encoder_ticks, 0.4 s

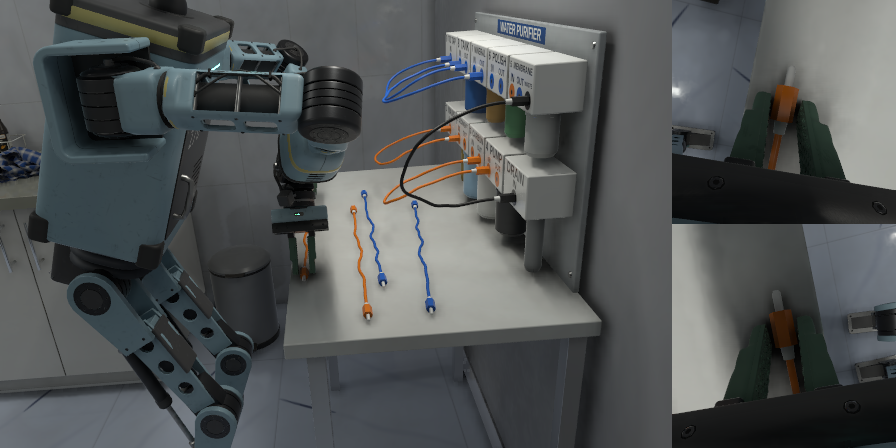R joints 109 9 -126 118 -100 86 21, 300 -131 15, 2 -48 -88, -100 -2 -1, 22. L joints 102 55 -123 133 -125 94 -2, 293 334 16, 0 47 -88, 100 1 0, 22. Torso joints 454. Base. Camera 391 -1135 529, -2 92 -39, 100 -1 -7
3289,2151,618,3385,914,3029,2282,22,3207,2671,649,3562,629,3113,2030,22,454,0,0,2048

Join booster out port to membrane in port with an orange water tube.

3288,2151,618,3382,913,3027,2278,0,3205,2672,649,3561,626,3112,2029,0,453,0,0,2048
